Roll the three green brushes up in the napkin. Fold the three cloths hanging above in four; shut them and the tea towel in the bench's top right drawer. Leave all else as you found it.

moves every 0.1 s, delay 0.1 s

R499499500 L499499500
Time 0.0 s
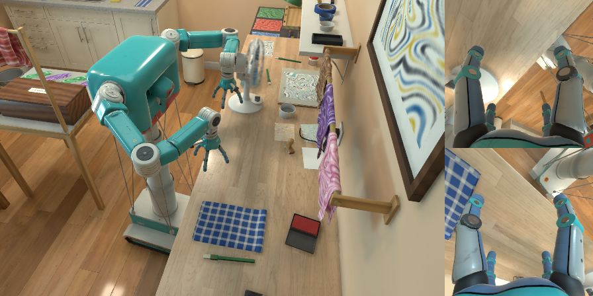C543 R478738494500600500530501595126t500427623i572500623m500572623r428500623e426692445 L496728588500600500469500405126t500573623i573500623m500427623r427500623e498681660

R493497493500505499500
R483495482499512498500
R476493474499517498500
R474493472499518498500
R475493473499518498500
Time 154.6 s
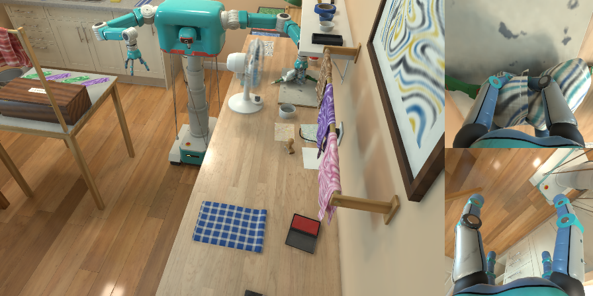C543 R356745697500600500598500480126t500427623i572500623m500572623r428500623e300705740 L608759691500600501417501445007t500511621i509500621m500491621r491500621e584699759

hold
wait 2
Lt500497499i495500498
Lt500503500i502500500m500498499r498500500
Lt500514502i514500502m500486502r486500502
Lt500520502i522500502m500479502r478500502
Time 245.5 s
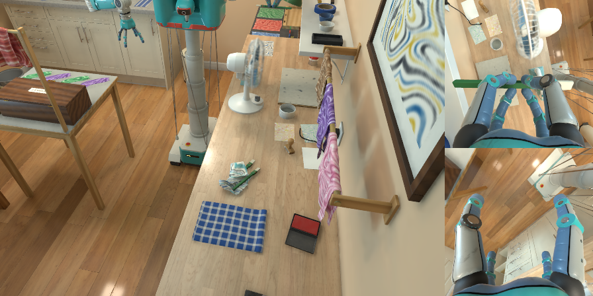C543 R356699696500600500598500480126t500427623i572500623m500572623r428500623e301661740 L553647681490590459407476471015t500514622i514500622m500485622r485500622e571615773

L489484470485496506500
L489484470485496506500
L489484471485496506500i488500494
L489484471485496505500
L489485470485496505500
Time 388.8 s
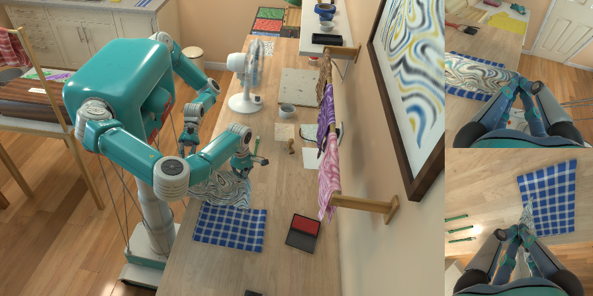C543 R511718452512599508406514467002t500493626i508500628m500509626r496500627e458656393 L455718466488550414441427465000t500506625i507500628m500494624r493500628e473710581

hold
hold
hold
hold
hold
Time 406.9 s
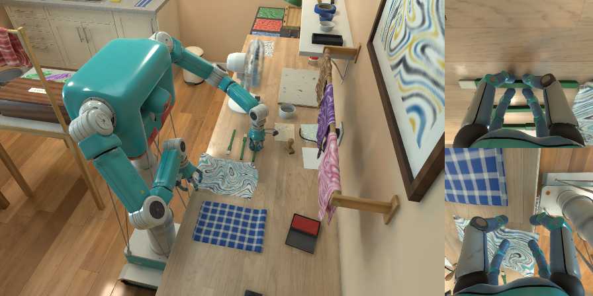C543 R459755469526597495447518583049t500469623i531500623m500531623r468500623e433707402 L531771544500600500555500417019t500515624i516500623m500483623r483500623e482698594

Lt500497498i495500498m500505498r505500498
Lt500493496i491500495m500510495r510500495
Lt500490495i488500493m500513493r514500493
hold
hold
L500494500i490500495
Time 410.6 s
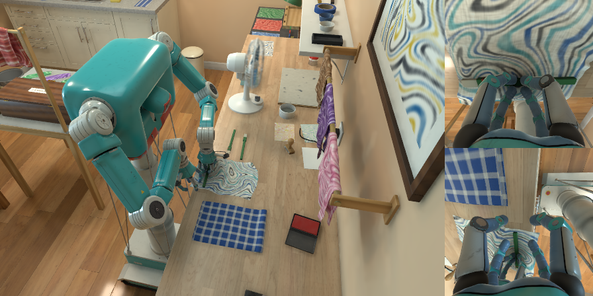C543 R459755469526597495447518583049t500469623i531500623m500531623r468500623e433707402 L473769504500600500555500417013t500513622i514500622m500486622r487500622e470713577

hold
Lm500510495
Lt500498498i494500496m500506497r505500497
Lt500505500i502500499m500498500r497500500
Lt500509501i508500500m500492501r491500501
Lt500510502i509500502m500491502r490500502
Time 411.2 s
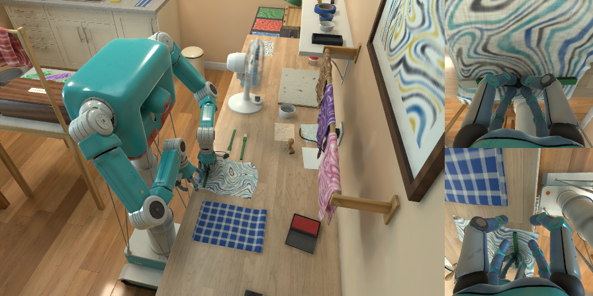C543 R459755469525597495447518583049t500469623i531500623m500531623r468500623e433707402 L473769505500600500555500417016t500515621i514500621m500486621r486500621e470713577

Lt500508502i509500502m500491502r491500502
Lt500503501i504500501m500496501r496500501
Lm500499500r499500500
Lt500499500
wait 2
L499491500
L501483502t500501500m500499500r499500500
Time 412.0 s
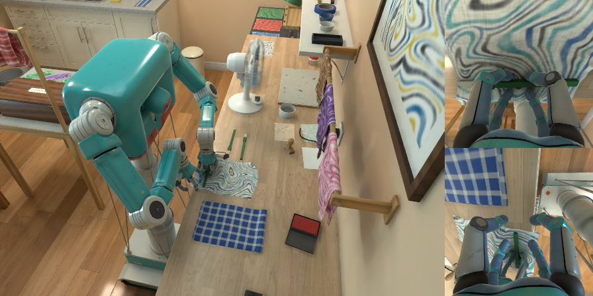C543 R459755469526597495447518583049t500469623i531500623m500531623r468500623e433707402 L473770505500600500555500417032t500523623i523500623m500477623r477500623e470713577

L509479509
L517480518
L523482523
L525484525
L527488527
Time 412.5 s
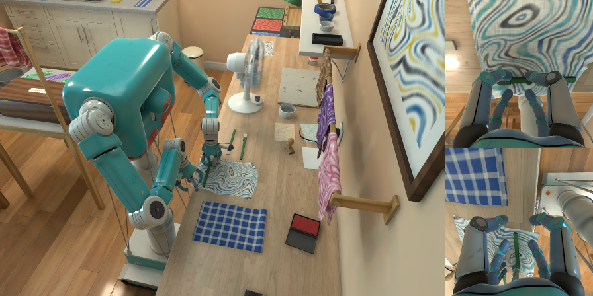C543 R459755469526597495447518583049t500469623i531500623m500531623r468500623e433707402 L479761511500600500555500417034t500524623i523500623m500476623r476500623e475709584

L530493529
L532496531
L534498532
L534500533e501489522
L534500533
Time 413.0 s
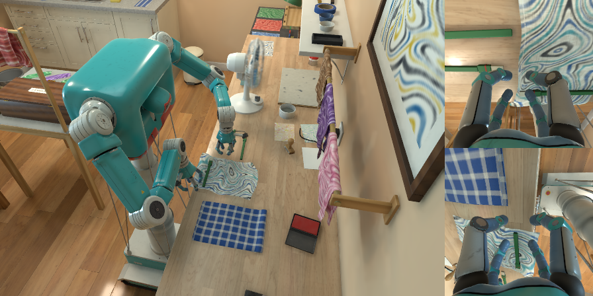C543 R459755469525597495447518583049t500469623i531500623m500531623r468500623e433707402 L496758527500600500555500417034t500524623i523500623m500476623r476500623e478701598

L532502532
L530503531
L526507530500499500500
L522510527500497500500
L512507516
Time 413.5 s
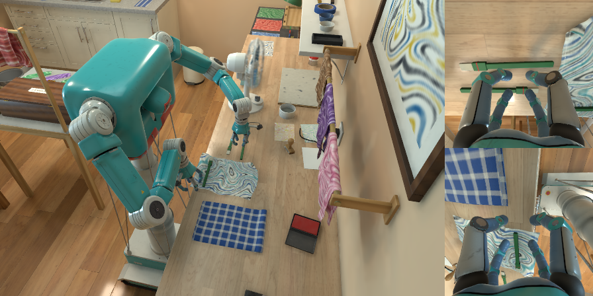C543 R459755469525597495447518583049t500469623i531500623m500531623r468500623e433707402 L513760544499600500556500417034t500524623i523500623m500476623r476500623e478696607

hold
hold
hold
L498505500t500497499i497500499m500503499r503500499
L498512500t500494498i492500497m500508497r508500497
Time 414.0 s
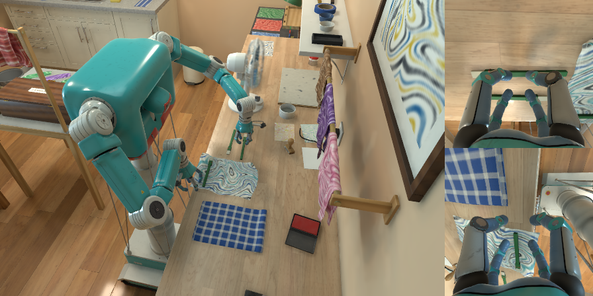C543 R459755469525597495447518583049t500469623i531500623m500531623r468500623e433707402 L516762548499600500558500418034t500524623i523500623m500476623r476500623e478695609

L498515500t500498499i498500499m500502499r502500499
L499514499t500496498i494500498m500506498r505500498
L499512500t500501501i501500501m500499501r498500501
L499509500t500498499i496500499m500504499r503500499
Lt500495498i492500497m500508497r508500497
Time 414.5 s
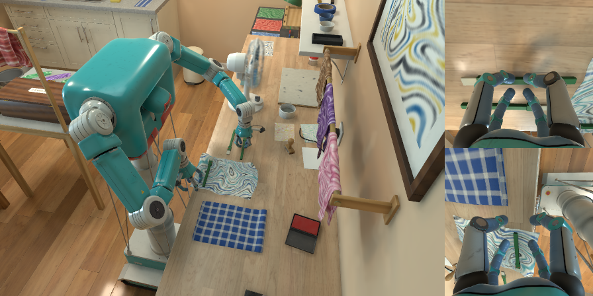C543 R459755469525597495447518583049t500469623i531500623m500531623r468500623e433707402 L516770548499600500558501418023t500519622i517500621m500482621r482500621e477698606

L499500500t500502501i504500502m500497502r497500502
Lm500494503
Lt500505502i507500502r494500503
Lt500499501i499500501m500501501r502500501
Lt500496501i497500501m500504501r504500501
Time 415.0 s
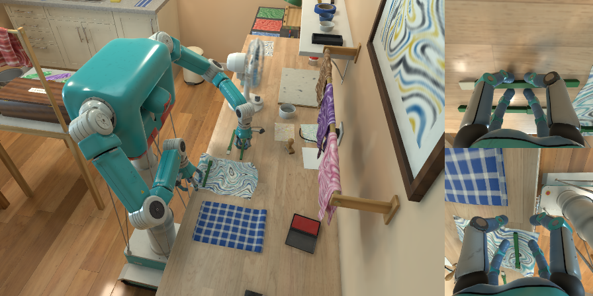C543 R459755469526597495447518583049t500469623i531500623m500531623r468500623e433707402 L515771548499600500557500418026t500521623i519500623m500481623r480500623e477698606

Li496500500
Lt500495500i495500500m500505500r506500500
Lt500494500i494500500m500506500r506500500
Lt500498499i498500499m500503499r503500499
Lt500495497i493500496m500508496r507500496
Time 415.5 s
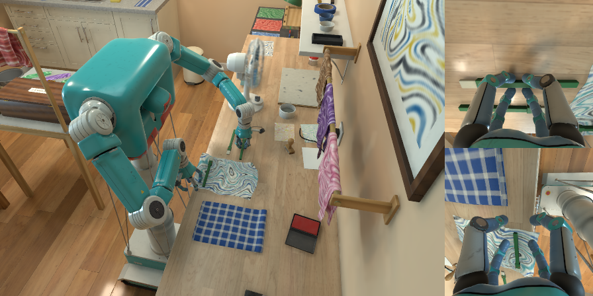C543 R459755469526597495447518583049t500469623i531500623m500531623r468500623e433707402 L515771548499600500557500418019t500516624i516500624m500484624r484500624e477698606

Lt500492495i488500493m500513493r512500493
Lt500491495i487500493m500514492r514500492
Lr513500494
Lm500512494r512500494
hold
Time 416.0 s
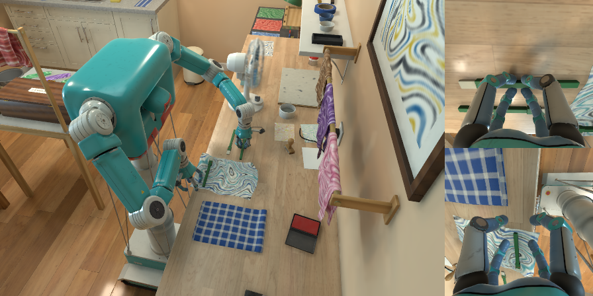C543 R459755469525597495447518583049t500469623i531500623m500531623r468500623e433707402 L515771548499600500557500418014t500514622i515500622m500486622r486500622e477698606

hold
hold
L499495500
L498489499
L493482494
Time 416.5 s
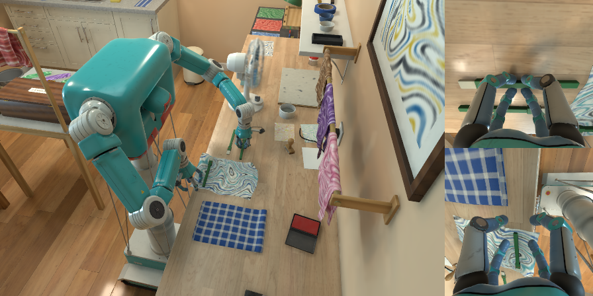C543 R459755469525597495447518583049t500469623i531500623m500531623r468500623e433707402 L515771548499600500558500418015t500514622i515500622m500486622r486500622e477698606

L485479487
L478482479
L474488473
L472494468
L470497466e497515478
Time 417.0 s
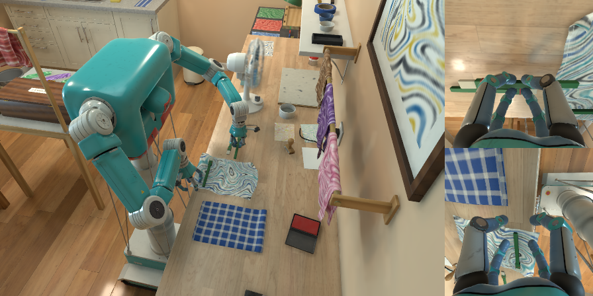C543 R459755469525597495447518583049t500469623i531500623m500531623r468500623e433707402 L507763540500600500557500418015t500514622i515500622m500486622r486500622e477698605

L468498465
L468498466
L470498465
L470499465
L471499467
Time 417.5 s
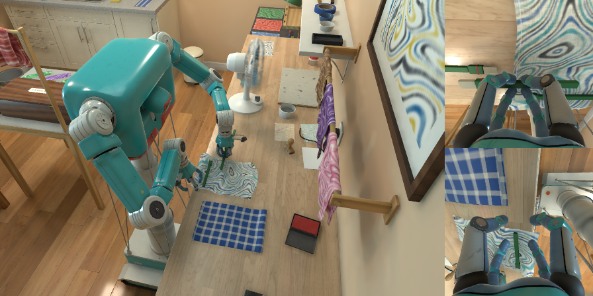C543 R459755469525597495447518583049t500469623i531500623m500531623r468500623e433707402 L491762521500600500558500418015t500514622i515500622m500486622r486500622e476705592

L474500471
L479502477500501500500
L485504482
L489506486
L492507489
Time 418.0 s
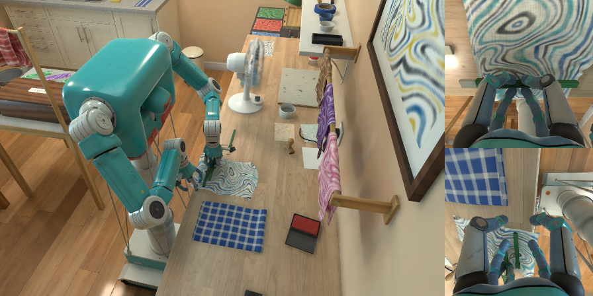C543 R459755469526597495447518583049t500469623i531500623m500531623r468500623e433707402 L479763507500600500557500418015t500514622i515500622m500486622r486500622e474710579

L496509494
L498510498
L499506501
hold
hold
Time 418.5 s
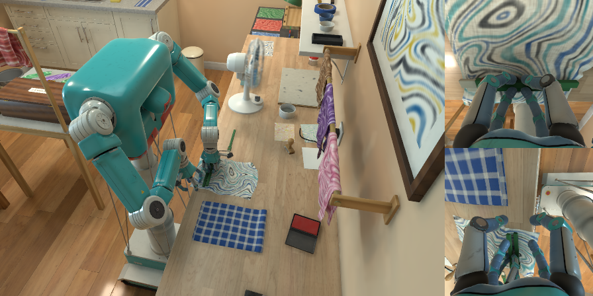C543 R459755469525597495447518583049t500469623i531500623m500531623r468500623e433707402 L477768504500600500557500418015t500514622i515500622m500486622r486500622e472711576

L500499500
Lt500494497i491500495m501509496r508500496
Lt500498499i497500499m500503499r503500499
Lt500501500i501500500m500499500r499500500
Lt500502500i502500500m500498500r498500500
Lt500503500i503500500m500497500r497500500
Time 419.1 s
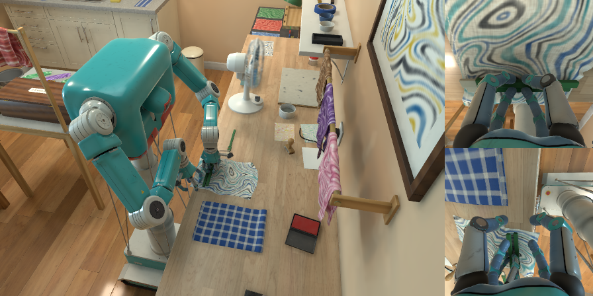C543 R459755469525597495447518583049t500469623i531500623m500531623r468500623e433707402 L477768504500600500557500418018t500516623i516500623m500484623r484500623e472711576

Lt500503500i503500500r497500500
Lm500498500
Lm500498500r498500500
Lt500501500i501500500m500498500r498500500
Li501500500m500498500
Lt500501500
Lr499500500
Lm500499500
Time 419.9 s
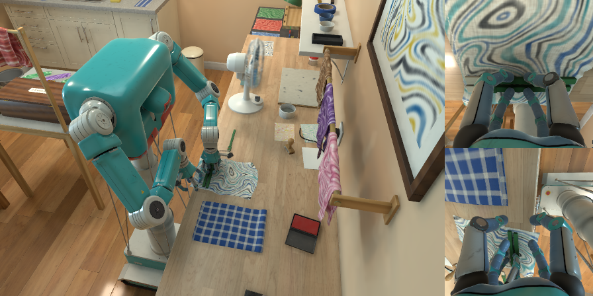C543 R459755469525597495447518583049t500469623i531500623m500531623r468500623e433707402 L477768504500600500557500418027t500520623i520500623m500480623r480500623e472711576

L499498500t500501500i502500500m500498500r499500500
L499492500r499500500
L501485502t500503500i503500500m500497500r497500500
L506482513
L510484524e503496523
L513486531
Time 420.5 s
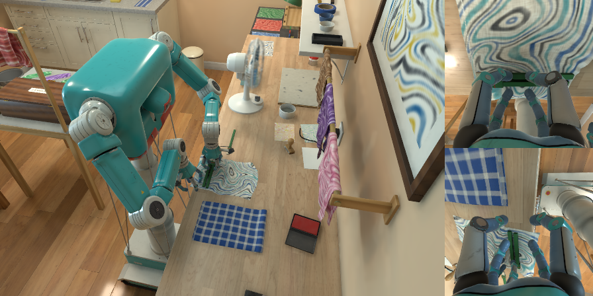C543 R459755469526597495447518583049t500469623i531500623m500531623r468500623e433707402 L479762507500600500557500418033t500523623i523500623m500477623r477500623e474710579

L513488533
L515491533
L516494535
L517497536
L517499538500501500500
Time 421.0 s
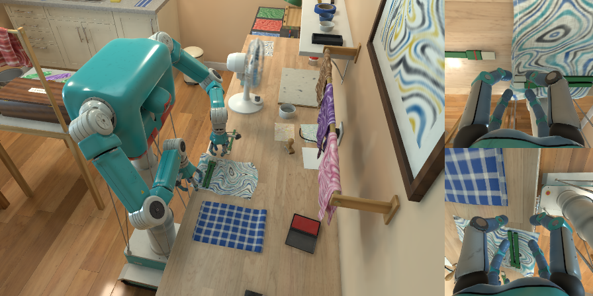C543 R459755469525597495447518583049t500469623i531500623m500531623r468500623e433707402 L487758525500600500557500418034t500523623i523500623m500476623r477500623e475705595

L517500538
L517500538
L517501537500501500500
L516504536
L514508535
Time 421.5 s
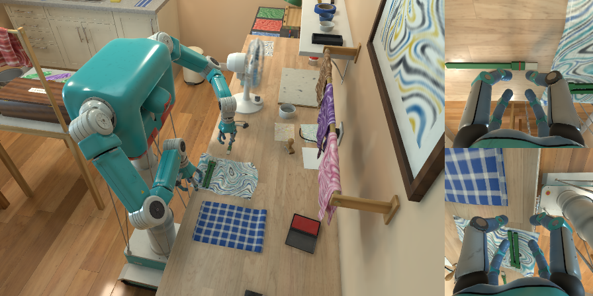C543 R459755469525597495447518583049t500469623i531500623m500531623r468500623e433707402 L496759546500600500555500417034t500523623i523500623m500476623r477500623e473698612

L511510531
L506506519501501500500
L502502507
hold
hold
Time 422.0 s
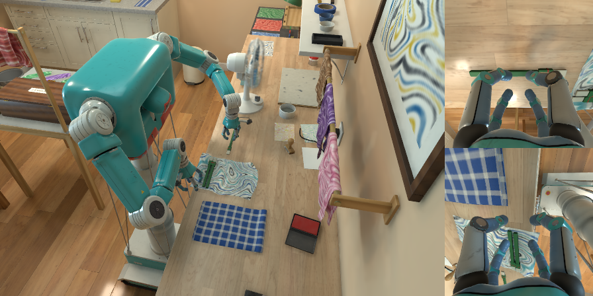C543 R459755469525597495447518583049t500469623i531500623m500531623r468500623e433707402 L500763556499600500555501416034t500523623i523500623m500476623r477500623e470694620

L499505500
L499511500t500497499i495500498m500506498r505500498
L499514500t500498500i498500500m500502500r502500500
L500514500t500497499i496500499m500504499r504500499
L500512500t500500501i500500501m500499501r500500501
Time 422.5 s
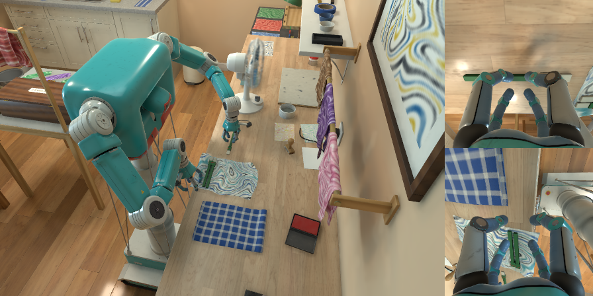C543 R459755469525597495447518583049t500469623i531500623m500531623r468500623e433707402 L500768556499600501555501416029t500521623i521500622m500479622r479500622e469696619

L499509500t500498499i497500499m500504499r503500499
L499505500t500501501i502500501m500499501r499500501
Lt500500501i501500501
Lt500501501
Lt500502501m500498501r498500501
Lt500497501i497500501m500503501r503500501
Lt500496500i496500500m500504500r504500500
